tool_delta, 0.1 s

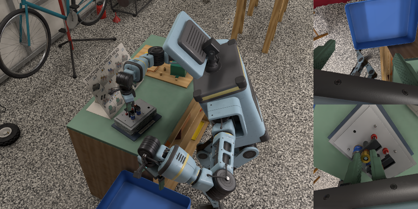R -204 1242 1237, 0 100 0, -36 0 93, 17. L -62 1142 713, 0 100 0, -66 0 75, 110. Base. Camera 1399, -3 70 71, 100 4 0

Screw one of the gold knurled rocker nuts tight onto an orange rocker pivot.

R500502500500500553492 L500500500 B500500500
